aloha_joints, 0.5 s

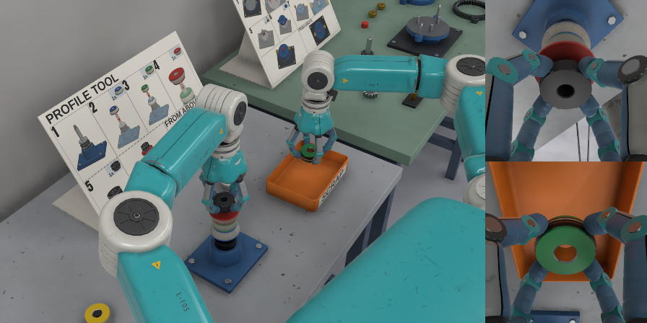R joints 75 72 -69 93 -86 87 68, 495 -374 87, 0 0 -100, -85 53 0, 43, tips 0 -28 122, 27 0 122, 0 28 122, -29 0 122. L joints 107 12 -76 63 -77 92 -11, 459 -70 168, 0 0 -100, 13 -99 0, 32, tips 0 22 122, 23 0 122, 0 -23 122, -23 0 122. Torso joints 410. Base. Camera -130 463 950, 54 -53 -65, -70 -71 0
[1.863, 0.216, -1.318, 1.096, -1.344, 1.609, -0.184, 0.25, 0.000, 0.022, 0.122, 0.023, 0.000, 0.122, 0.000, -0.023, 0.122, -0.023, 0.000, 0.122, 1.311, 1.264, -1.210, 1.621, -1.494, 1.514, 1.193, 0.34, 0.000, -0.028, 0.122, 0.027, 0.000, 0.122, 0.000, 0.028, 0.122, -0.029, 0.000, 0.122, 0.410, 0.000, 0.000, 0.000]

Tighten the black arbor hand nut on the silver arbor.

[1.828, 0.213, -1.258, 1.105, -1.401, 1.643, -1.366, 0.14, 0.000, -0.003, 0.108, -0.013, 0.000, 0.098, 0.000, 0.013, 0.098, 0.013, 0.000, 0.099, 1.312, 1.264, -1.209, 1.622, -1.494, 1.516, 1.194, 0.22, 0.000, -0.016, 0.117, 0.011, -0.005, 0.116, 0.000, 0.012, 0.116, -0.011, -0.005, 0.116, 0.410, 0.000, 0.000, 0.000]
